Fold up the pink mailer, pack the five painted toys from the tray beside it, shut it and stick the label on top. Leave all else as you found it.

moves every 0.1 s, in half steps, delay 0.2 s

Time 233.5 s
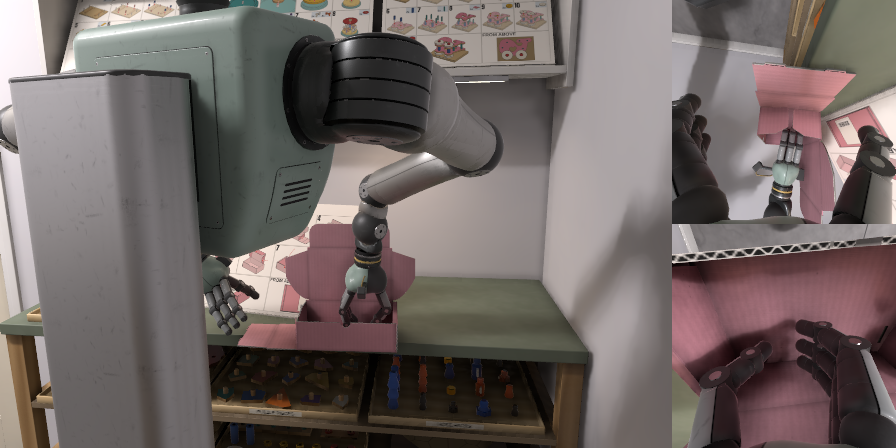C514 R510629536494599513401493509025t500478645i523521647m500521647r477521647e554526472 L446618533567574493510500599126t500590636i523411637m500411637r477411637e342517516

R538498495500510500500 L537498518500508500500e536510535 B493494524
R541498496500510500500 L540500519500510500500 B492494524
R539498495500510500500 L539498517500510500500 B492495524
R538498495501510499500 L537498516500510500500 B492495524
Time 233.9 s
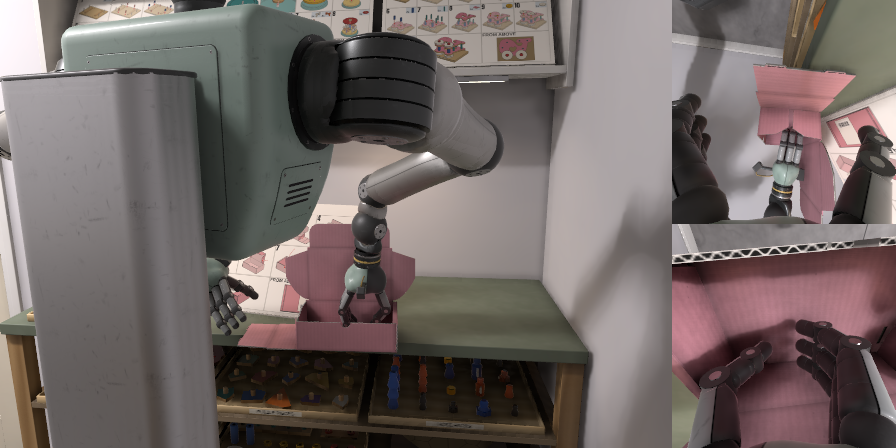C514 R510629536494599513401493509025t500478645i523521647m500521647r477521647e554525473 L446618533567574494510500600126t500590636i523411637m500411637r477411637e342519511

R535498495501508499500 L536498518500510500500 B492494524
R535498496500508500500 L535500519501508501500 B492494523
R537498495500508500500 L538498517501508501500 B493495522
R537500496500510500500 L536498516500508500500 B493495522
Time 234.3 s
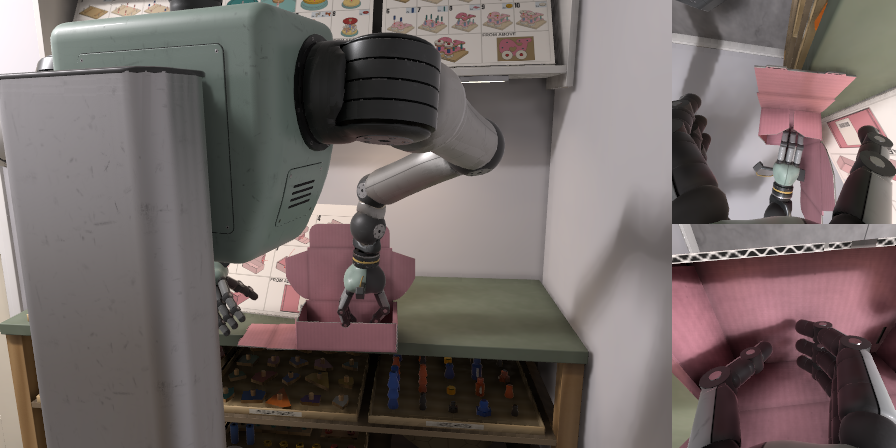C514 R509629536494599513401493509025t500478645i523521647m500521647r477521647e555525474 L445618533567574494509500600126t500590636i523411637m500411637r477411637e342522505

R533500498500508500500e513494494 L533498516500508500500 B493495521
R533498495500508500500 L531500515500508500500 B493495520
R532496494500508500500 L531498513502508499500 B494496519
R530498496500508500500 L528498513503508500500 B494496518
